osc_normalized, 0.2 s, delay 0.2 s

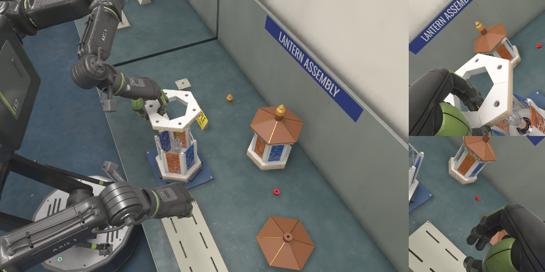R 501 -340 1012, 0 0 -100, 87 50 0, 15, tips 15 32 125, 24 62 126, 6 62 125, -10 40 66, -21 40 59. L 461 -68 1069, 11 3 -99, -96 -27 -11, 23, tips 15 -25 124, 23 -64 125, 7 -63 125, -10 -42 56, -22 -42 51. Base. Camera 547 -664 1731, 6 60 -80, 100 -10 0

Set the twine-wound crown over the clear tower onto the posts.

[0.003, 0.004, 0.000, 0.000, 0.000, 0.000, 0.68, 0.000, 0.000, 0.000, 0.000, 0.000, 0.000, 0.000, 0.000, 0.000, 0.000, 0.000, 0.000, 0.000, 0.000, 0.000, 0.003, 0.007, -0.188, 0.000, 0.000, 0.000, 0.82, -0.005, 0.007, 0.006, 0.000, 0.000, 0.000, 0.000, 0.000, 0.000, 0.000, 0.000, 0.000, 0.000, 0.000, 0.000, 0.000, 0.000, 0.000]
